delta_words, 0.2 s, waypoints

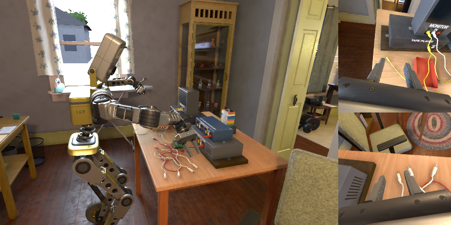R 144 533 949, 44 71 -56, -79 1 -61, 46. L -145 411 1676, 76 64 6, 8 0 -100, 47. Base. Camera 1409, 1 31 95, 100 -2 0

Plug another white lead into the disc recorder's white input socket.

R left 3 down 10 near 3 cw 3 L right 0 tipaway 0 open 1 B500500500
